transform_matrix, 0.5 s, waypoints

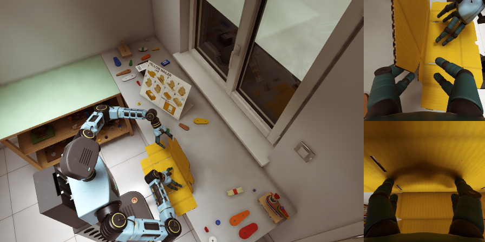R 439 -45 775, 58 -1 -82, 2 100 0, 112, tips 19 -66 131, 19 66 131, -19 66 131, -19 -66 131. L 494 158 869, 10 -67 -73, -99 -8 -6, 40, tips 19 28 131, 19 -28 131, -19 -28 131, -19 28 131. Base. Camera 240 -523 2197, 27 49 -83, 88 -48 0
right matrix: -0.816 0.024 0.577 0.439 0.020 1.000 -0.014 -0.045 -0.577 0.000 -0.817 0.775; gripper: 0.112; thumb: 0.019 -0.066 0.131; index: 0.019 0.066 0.131; middle: -0.019 0.066 0.131; ring: -0.019 -0.066 0.131
left matrix: 0.020 -0.995 0.099 0.494 -0.736 -0.082 -0.672 0.158 0.677 -0.060 -0.734 0.869; gripper: 0.040; thumb: 0.019 0.028 0.131; index: 0.019 -0.028 0.131; middle: -0.019 -0.028 0.131; ring: -0.019 0.028 0.131
base: 0.000 0.000 0.000

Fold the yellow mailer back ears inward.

right matrix: -0.819 0.029 0.573 0.437 0.024 1.000 -0.016 -0.045 -0.573 0.000 -0.819 0.766; gripper: 0.102; thumb: 0.022 -0.062 0.133; index: 0.019 0.065 0.132
left matrix: 0.354 -0.935 -0.005 0.544 -0.669 -0.250 -0.700 0.181 0.654 0.251 -0.714 0.853; gripper: 0.038; thumb: 0.019 0.029 0.131; index: 0.019 -0.026 0.131
